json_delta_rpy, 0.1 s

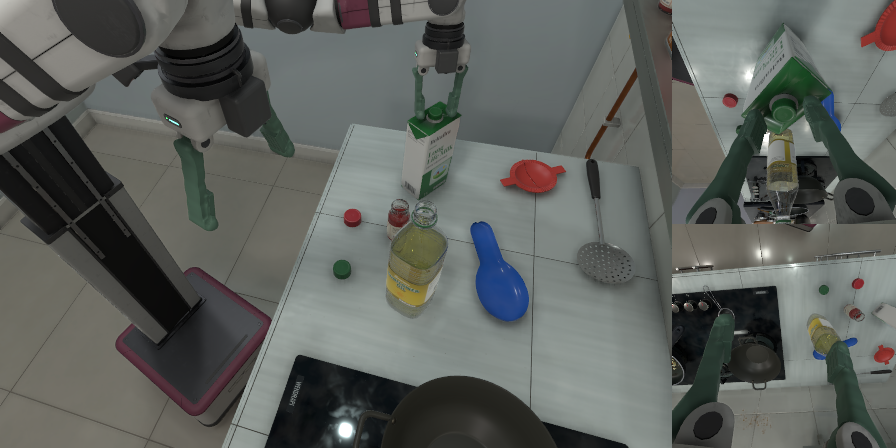R 526 43 431, 0 0 -100, 0 100 0, 100. L 535 493 216, 12 -17 -98, 78 63 -1, 42. Camera 782 -128 742, -38 46 -81, 81 58 -5

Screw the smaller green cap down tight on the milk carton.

{}
